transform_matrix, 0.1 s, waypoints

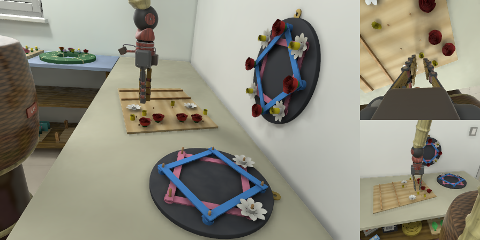R 527 166 862, 0 -1 -100, -19 -98 1, 21. Base. Camera 513 -656 1161, 18 89 -42, 98 -15 10
matrix: 0.981 -0.192 0.001 0.527 -0.191 -0.981 -0.012 0.166 0.003 0.012 -1.000 0.862; gripper: 0.021
base: 0.000 0.000 0.000

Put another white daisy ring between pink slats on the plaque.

matrix: 0.980 -0.200 -0.003 0.499 -0.200 -0.980 -0.003 0.203 -0.002 0.003 -1.000 0.855
